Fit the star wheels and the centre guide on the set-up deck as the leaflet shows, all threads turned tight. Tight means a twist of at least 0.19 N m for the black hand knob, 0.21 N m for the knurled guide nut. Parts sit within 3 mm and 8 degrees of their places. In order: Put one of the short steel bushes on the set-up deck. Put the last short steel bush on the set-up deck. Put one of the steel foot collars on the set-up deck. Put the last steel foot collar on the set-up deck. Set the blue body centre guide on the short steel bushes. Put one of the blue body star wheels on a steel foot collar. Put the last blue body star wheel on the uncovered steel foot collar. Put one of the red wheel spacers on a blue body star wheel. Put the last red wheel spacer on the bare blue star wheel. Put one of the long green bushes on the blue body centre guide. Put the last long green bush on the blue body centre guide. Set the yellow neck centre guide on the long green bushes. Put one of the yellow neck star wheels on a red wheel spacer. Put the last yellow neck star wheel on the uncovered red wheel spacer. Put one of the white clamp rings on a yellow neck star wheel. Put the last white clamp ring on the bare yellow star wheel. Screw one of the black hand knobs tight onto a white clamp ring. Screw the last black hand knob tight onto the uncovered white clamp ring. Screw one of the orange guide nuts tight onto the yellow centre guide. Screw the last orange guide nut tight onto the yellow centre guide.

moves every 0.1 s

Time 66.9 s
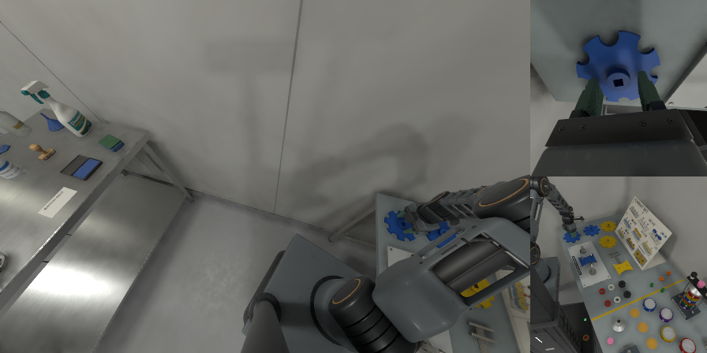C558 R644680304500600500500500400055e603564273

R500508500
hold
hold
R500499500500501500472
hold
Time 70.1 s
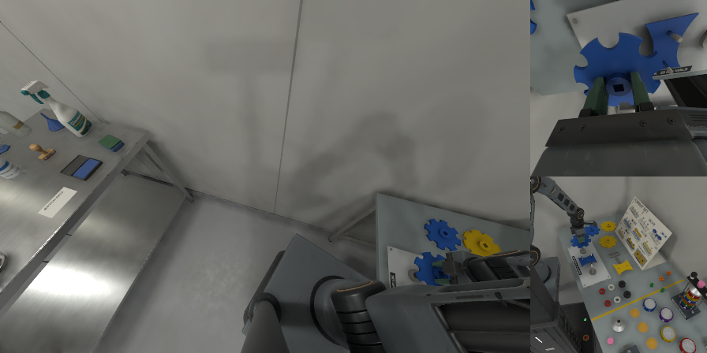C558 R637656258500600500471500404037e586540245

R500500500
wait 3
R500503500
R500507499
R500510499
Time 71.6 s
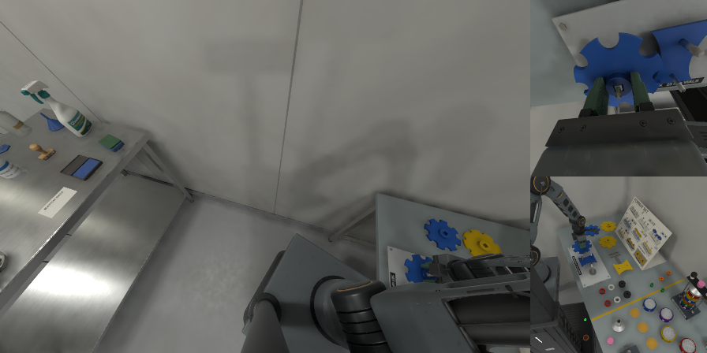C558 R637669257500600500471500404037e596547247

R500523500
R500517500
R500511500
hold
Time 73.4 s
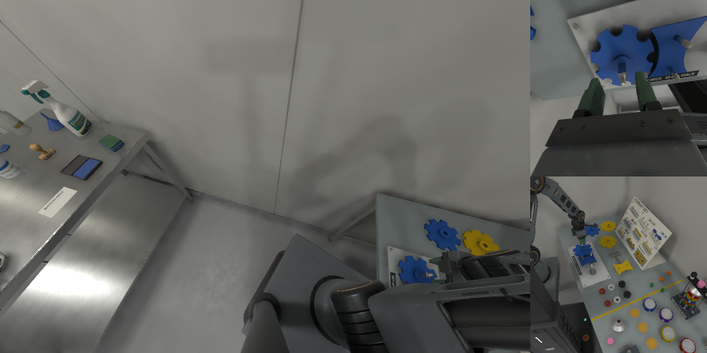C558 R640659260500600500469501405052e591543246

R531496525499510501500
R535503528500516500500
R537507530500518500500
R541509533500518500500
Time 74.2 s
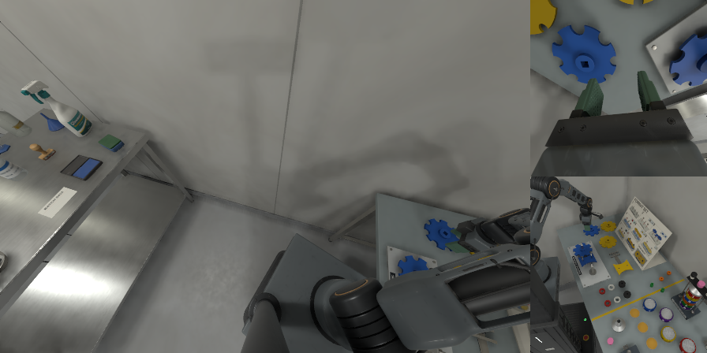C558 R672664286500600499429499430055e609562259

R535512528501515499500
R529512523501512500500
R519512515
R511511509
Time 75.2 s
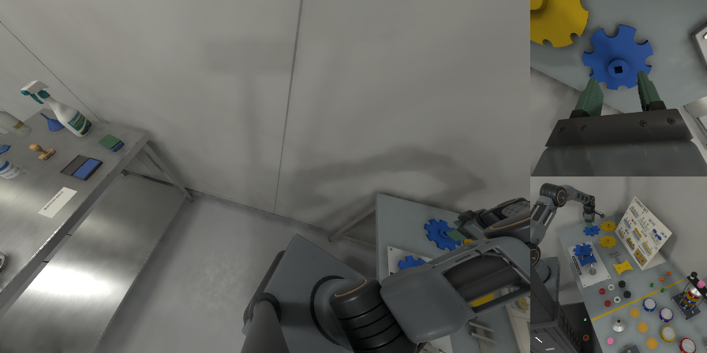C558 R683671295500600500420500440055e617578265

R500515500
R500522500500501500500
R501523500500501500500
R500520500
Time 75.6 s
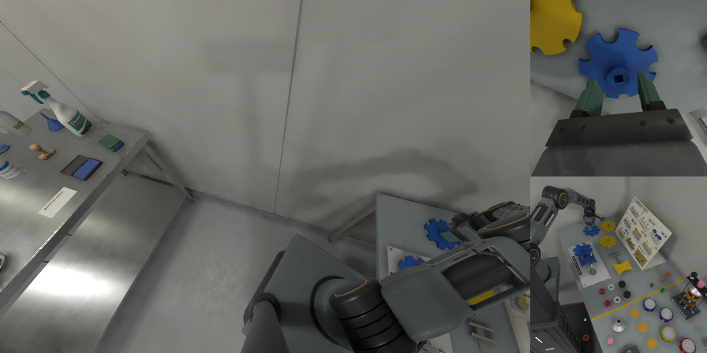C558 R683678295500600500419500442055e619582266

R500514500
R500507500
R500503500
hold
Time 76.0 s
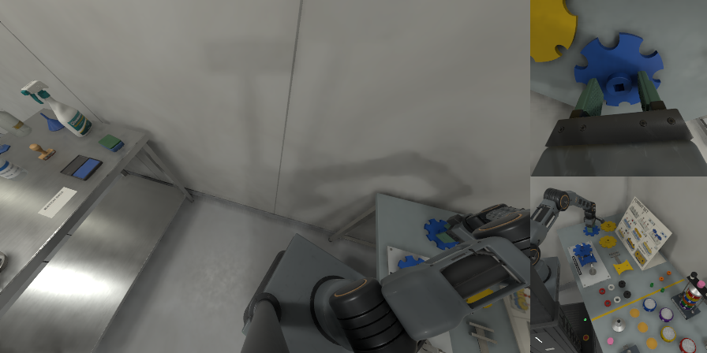C558 R683682295500600500419500442055e620585266

R500500500500500500472
hold
hold
hold
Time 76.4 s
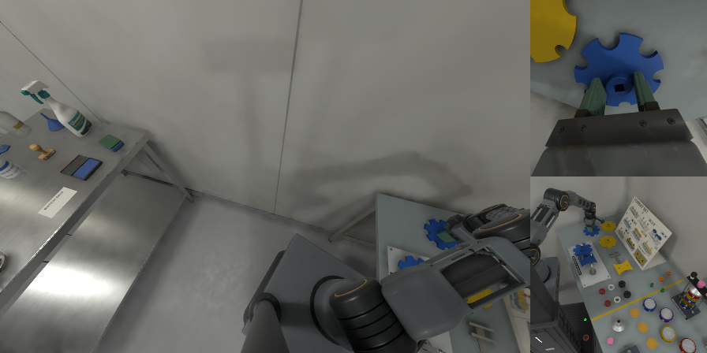C558 R683682295500600500419500442041e620585266

hold
hold
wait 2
R500494500
R500486500
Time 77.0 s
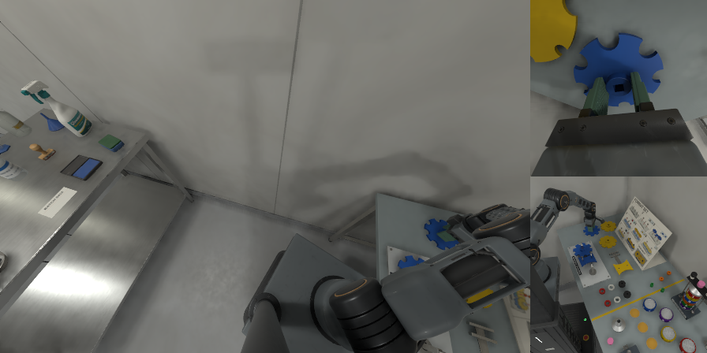C558 R683682295500600500419500442037e620585266

R500471499
R498460496
R491458483500497500500
R483466467500494500500
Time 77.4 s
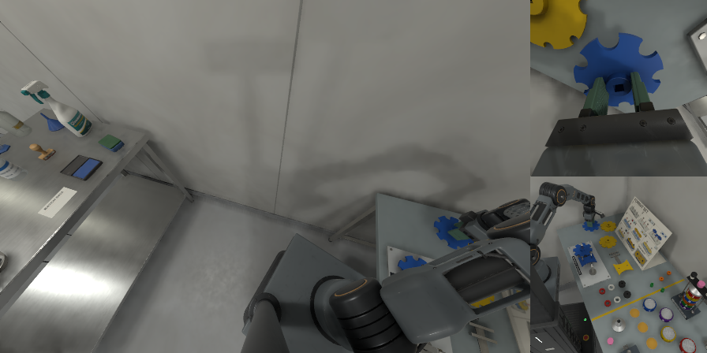C558 R682668292500600500420500441037e616574263

R478477456500492500500
R476486452500490500500
R474492451500489501500
R472493450500490501500
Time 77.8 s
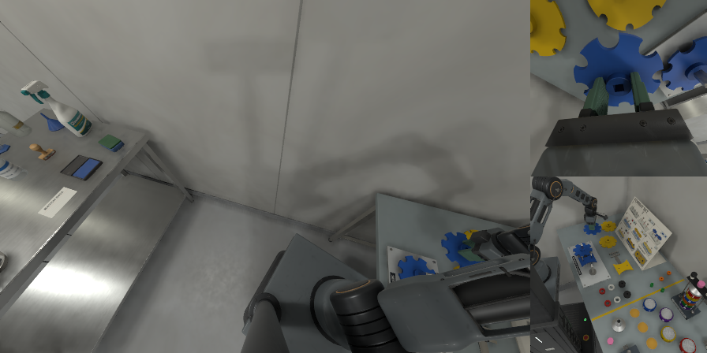C558 R672661273500600500428500430037e609559253

R470493451500490500500
R468493453500490500500
R467493454499490500500
R466493454499490500500
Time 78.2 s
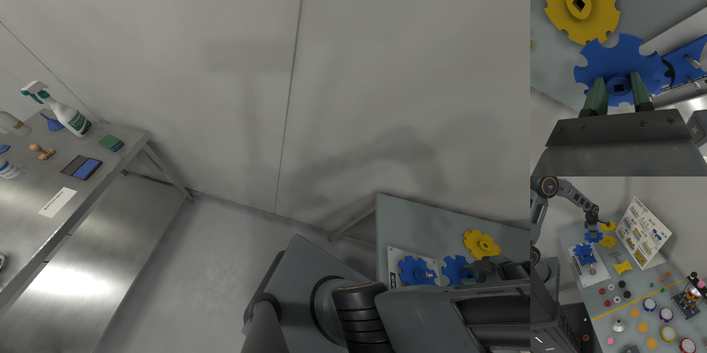C558 R659658253500600500439501421037e600549244

R464494455500489500500
R463494457500489500500
R463494457500490500500
R463493457499490501500
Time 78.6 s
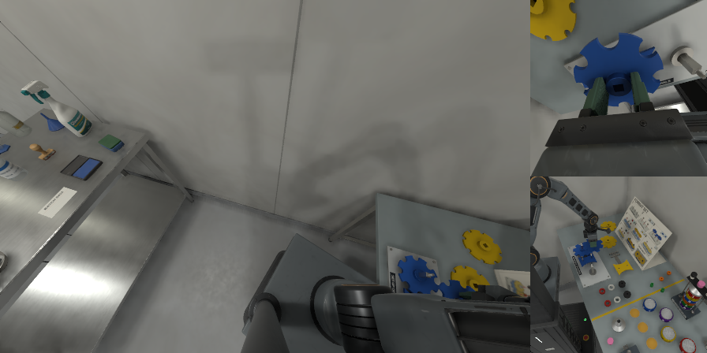C558 R644656235501600501452501412037e589542236

R462493457499490501500
R463494458499489500500
R465497460500489500500
R468500464500491500500
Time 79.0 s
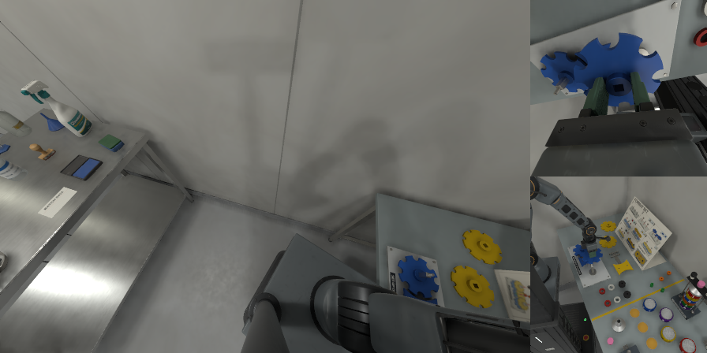C558 R629654218501600501466501406037e579537230

R478504475500494501500
R488506485
R496505494
hold
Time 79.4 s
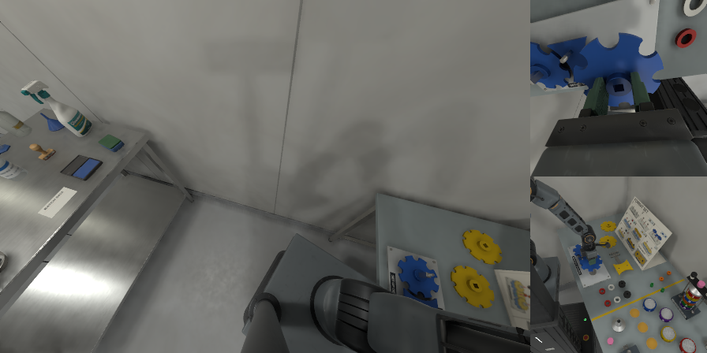C558 R622656211500600501471500404037e577537227

hold
hold
hold
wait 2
R501504500
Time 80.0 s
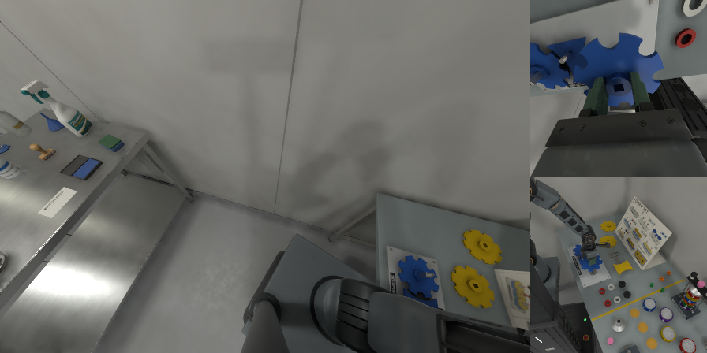C558 R622656211500600500471500404037e577537227

R501509499
R501512499
R500513500499500499500
R499513501
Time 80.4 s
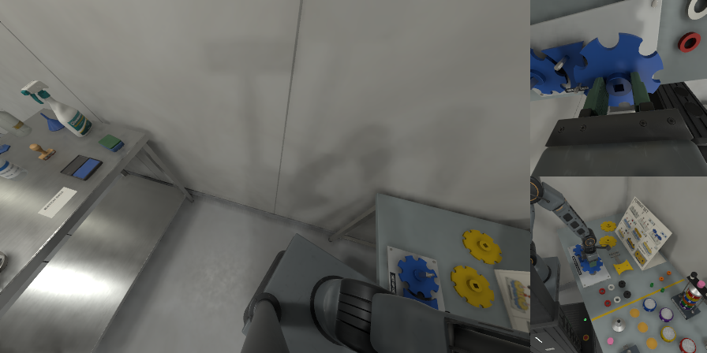C558 R623660210500600500471500404037e581539226

R499514501
R500516500
R500520499
R500524500
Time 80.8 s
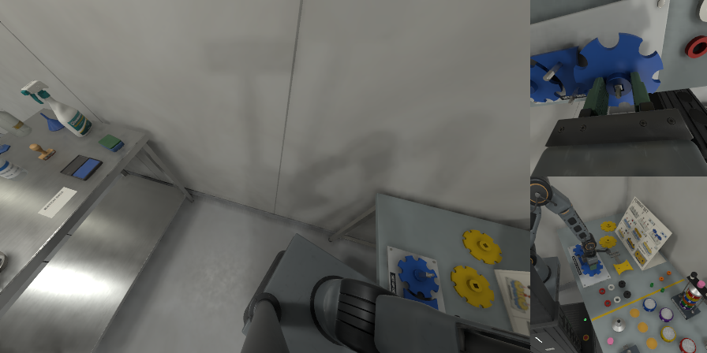C558 R623669210500600500471500404037e588542223

R500526500
R500522500
R500514500
R500506500
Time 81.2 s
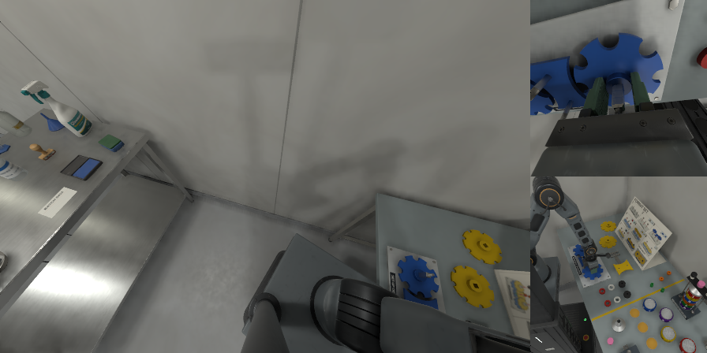C558 R623677211500600500471500404037e596548220

hold
hold
R500501500500500500512
hold
hold
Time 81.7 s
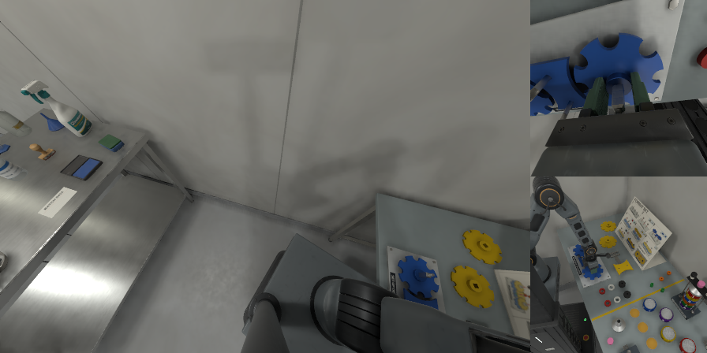C558 R623677210500600499471500404037e596548220

hold
hold
hold
R500495500
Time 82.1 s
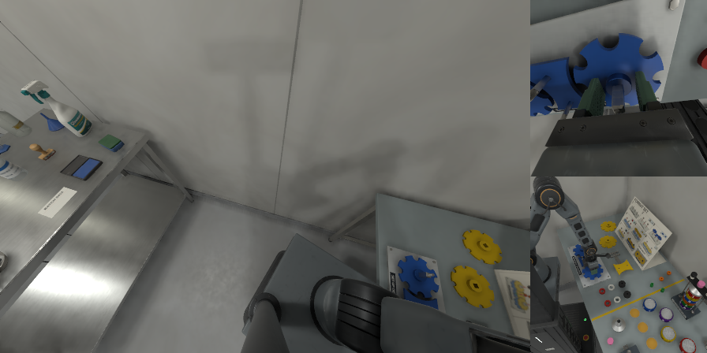C558 R623677210500600500471500404049e596548220

R500486500
R500473500
R500458500
R497458491501500500503
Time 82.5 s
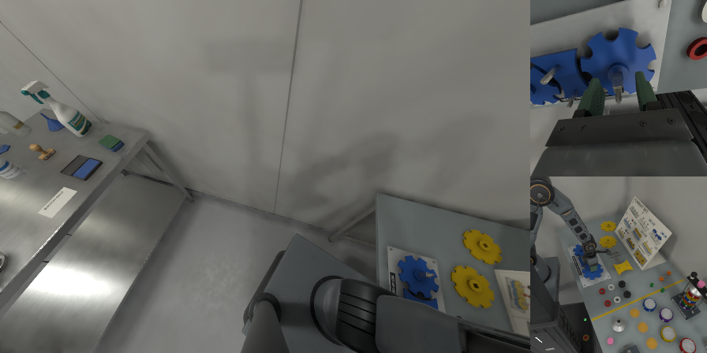C558 R623666210500600500471500404049e586542224

R492472474
R488489458
R486501450
R484508448
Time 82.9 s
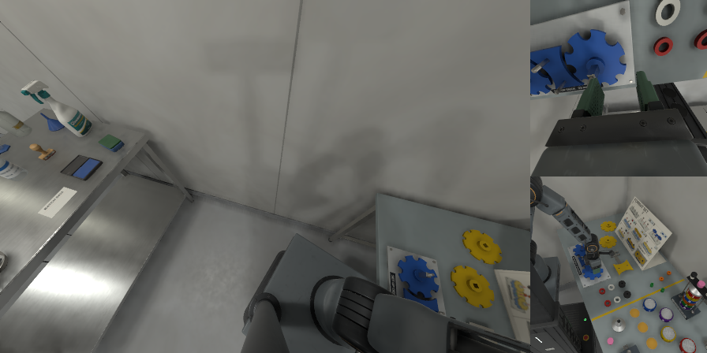C558 R618660196501600501471501404052e579539220

R485512449
R487518455
R490526466
R493528480
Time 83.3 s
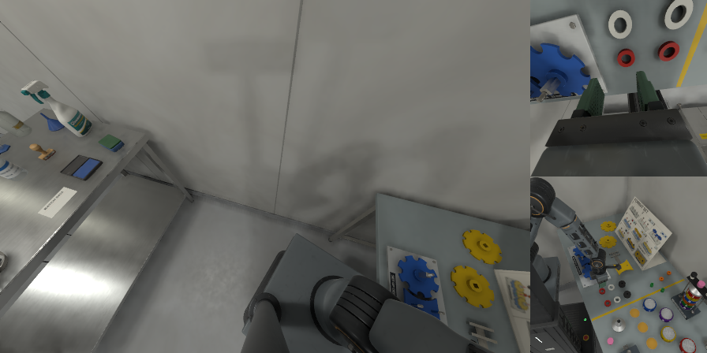C558 R613666178500600501471501404052e582544207

R497523491
R499514498
R500506500
hold
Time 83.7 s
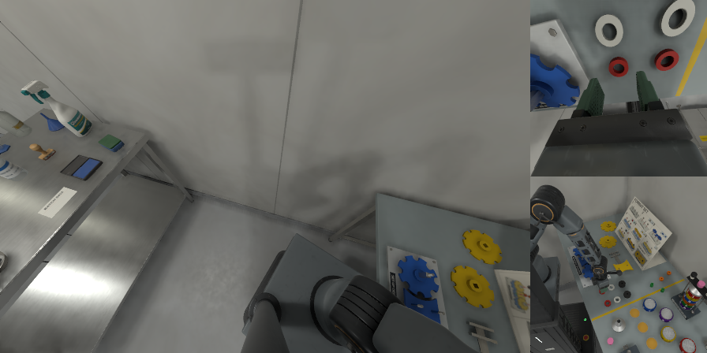C558 R612673176500600500471500404052e585548203

hold
hold
hold
R500508500
R501516500
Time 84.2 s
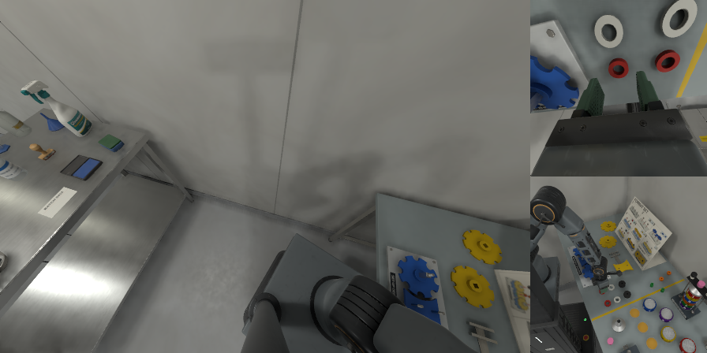C558 R612675175500600500471500404052e586549202

R501523500
R501524500
R500521500
R500515500
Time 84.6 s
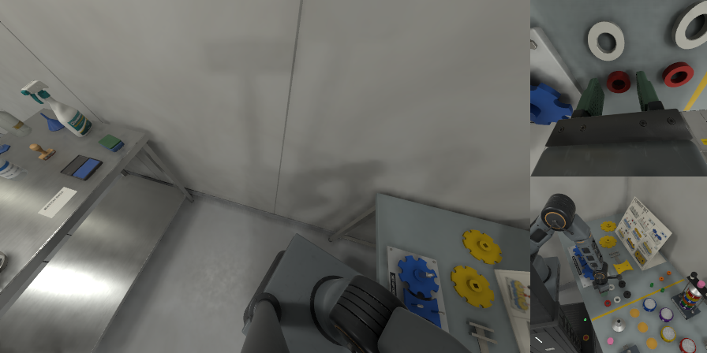C558 R613684175500600500471500404052e591555197

R500508500
hold
hold
R499499500500500500471
hold
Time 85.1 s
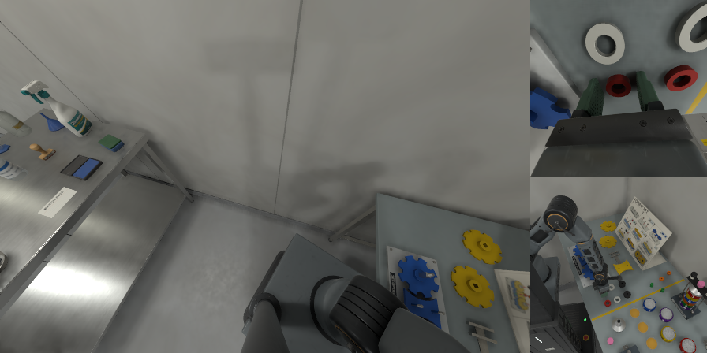C558 R613685175500600500471500404052e592557196

R500500500
hold
hold
hold
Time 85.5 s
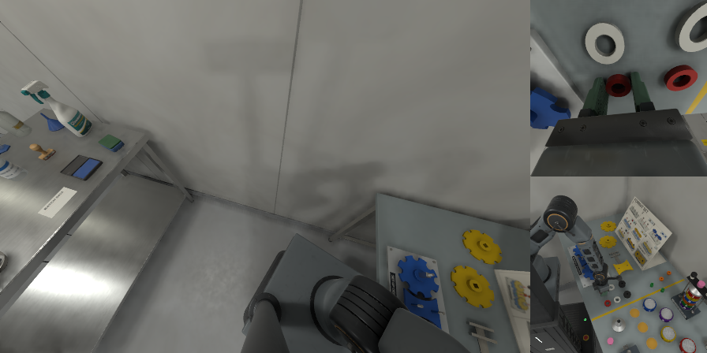C558 R613685175500600500471500404035e592557196

hold
hold
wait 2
R500494500
R500485501
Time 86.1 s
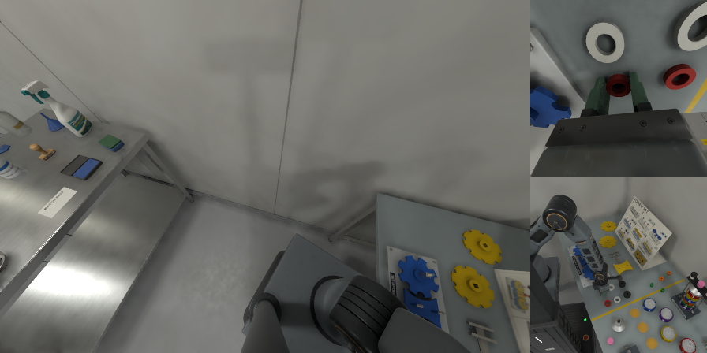C558 R613685175500600500471500404034e591556196

R502472505
R504462512
R508462526
R511467541
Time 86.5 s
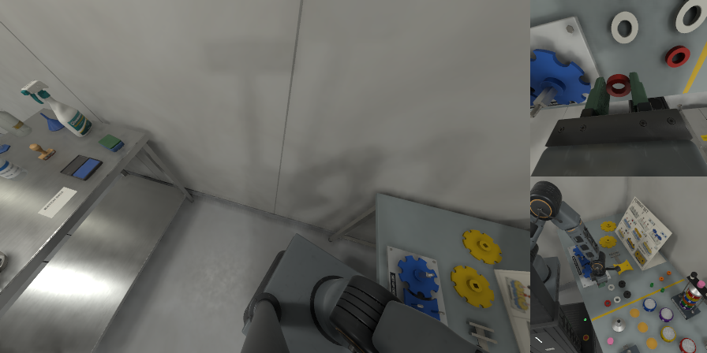C558 R615670183500600500471500404034e586547206

R514471549
R515474551
R514478550
R513482545
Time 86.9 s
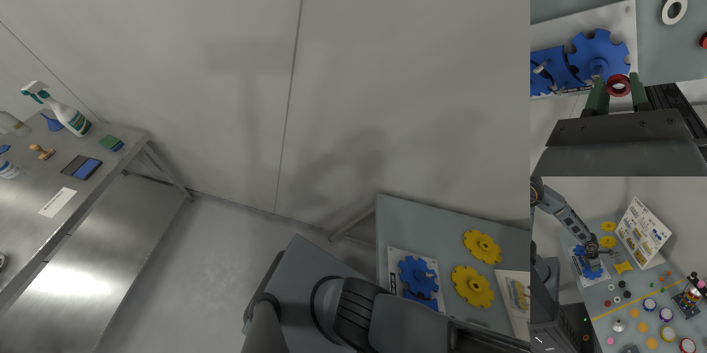C558 R620659203500600500471500404034e580539222

R510491533
R506500520
R503503508
R501502502500500500500
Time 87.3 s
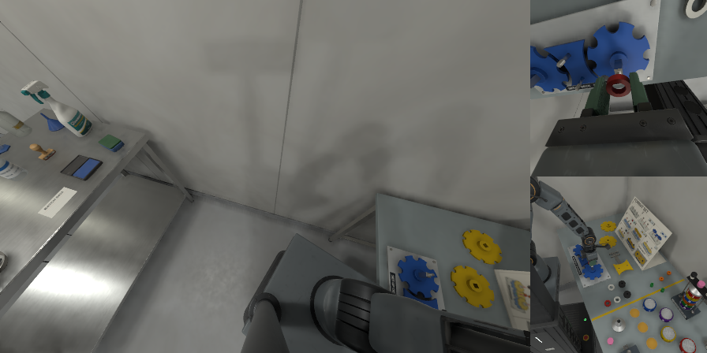C558 R622659211500600500471500404034e579538226

hold
R500500500
hold
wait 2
R500504500
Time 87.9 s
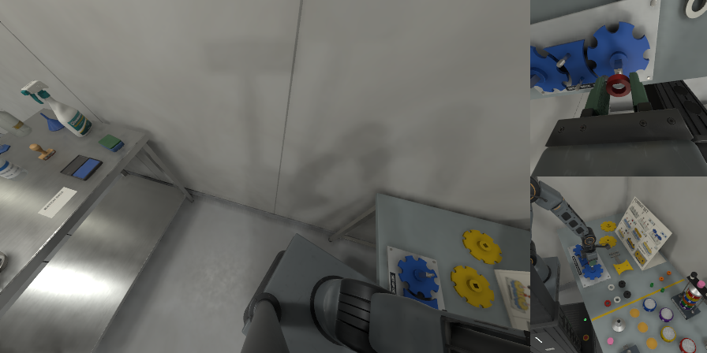C558 R622659211500600500471500404034e579538226

R500508500
R500510500
R500510500
R500516500
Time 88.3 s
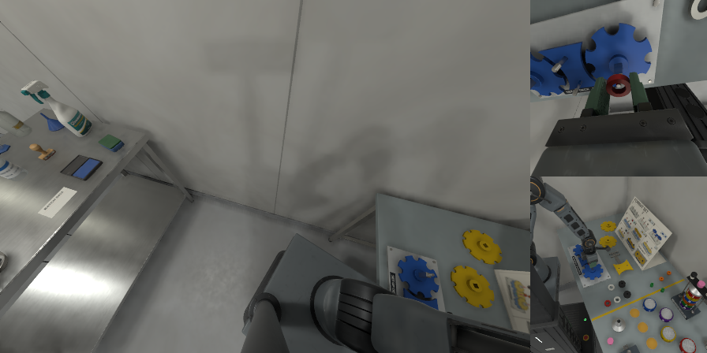C558 R622663211500600500471500404034e583540225

R500522500
R500525500
R499523500
R499517500
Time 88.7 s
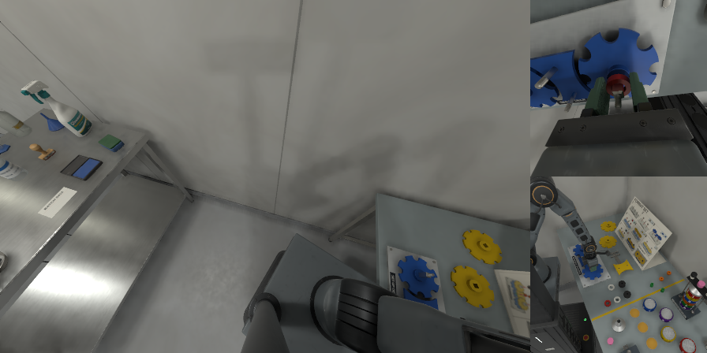C558 R622673211500600500471500404034e591545222

R500511500
R500505500
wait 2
R500501501500500500511
hold
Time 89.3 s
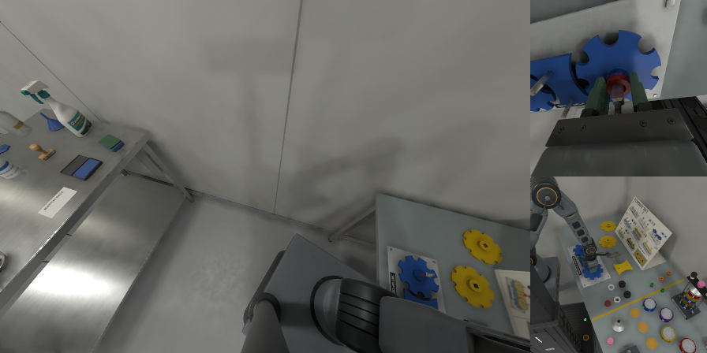C558 R622675211500600500471500404034e594546221

hold
hold
hold
hold
R500494500
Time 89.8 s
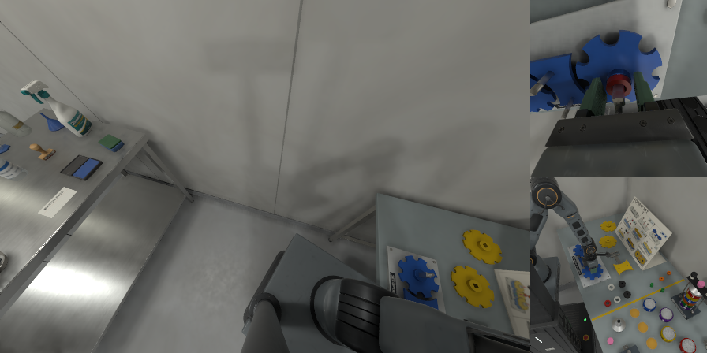C558 R622675211500600500471500404045e594546221

R500485500
R500472498
R499459496
R496462485500500500506
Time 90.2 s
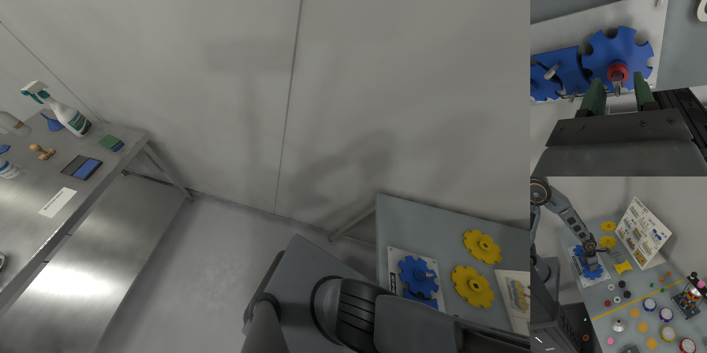C558 R622664210500600500471500404045e584540224

R489482467
R486500451
R485509447
R483511448
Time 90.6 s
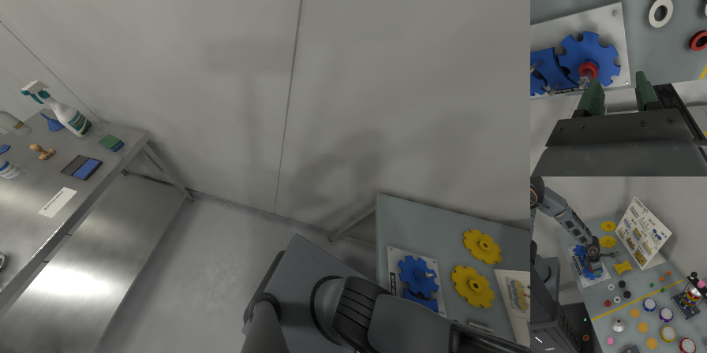C558 R617661193500600500471501404051e580540218

R483513448
R484513447
R484514447
R484514450
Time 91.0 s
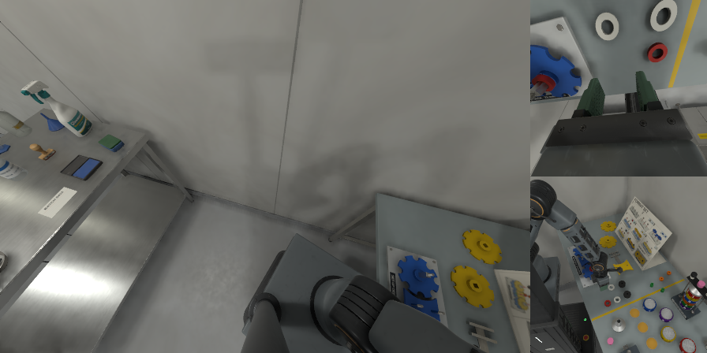C558 R611666172500600501471501404051e580545205

R485516454
R489516464
R494515478
R497511490
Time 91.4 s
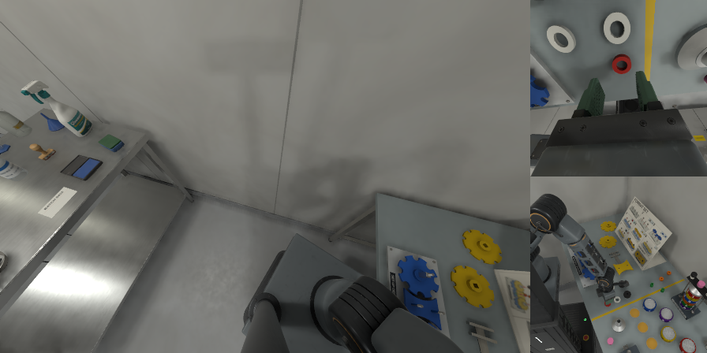C558 R606672157500600500471500404051e581551194

R499505497
hold
hold
hold
hold
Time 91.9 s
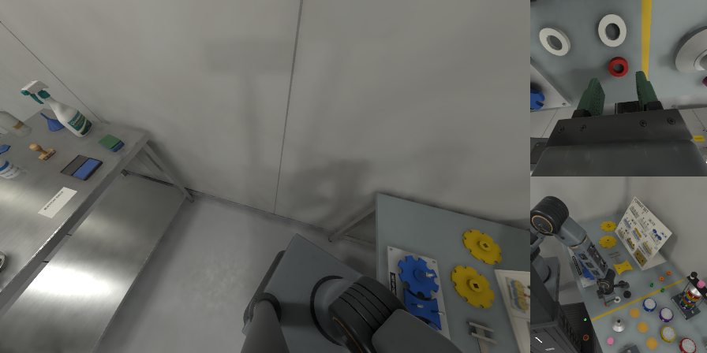C558 R606673156500600500471500404051e581552193

R501508500
R501516500
R501523500
R501524500
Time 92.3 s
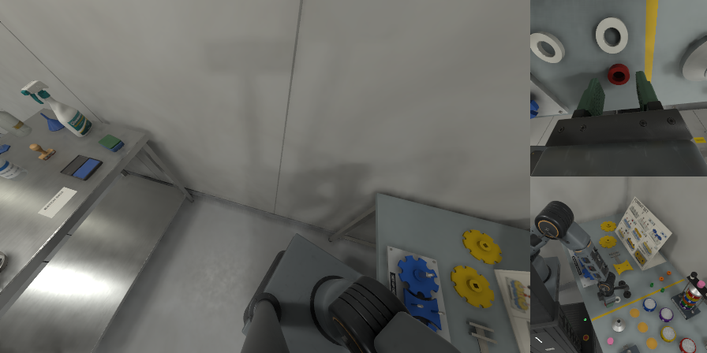C558 R606680156500600500471500404051e583556190

R501520500
R500515500
R500508500
hold
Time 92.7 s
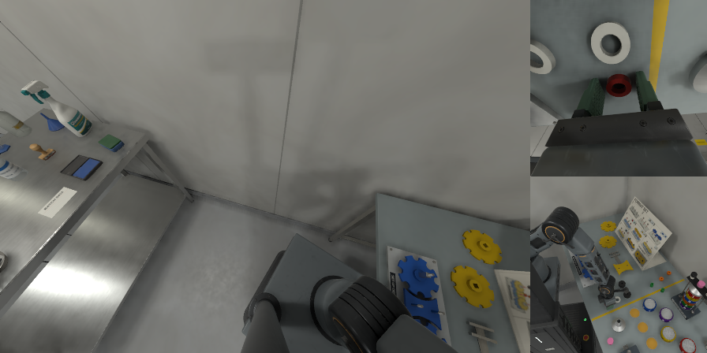C558 R606685156500600500471500404051e585560187

hold
R500499500500500500472
hold
R500500500
hold
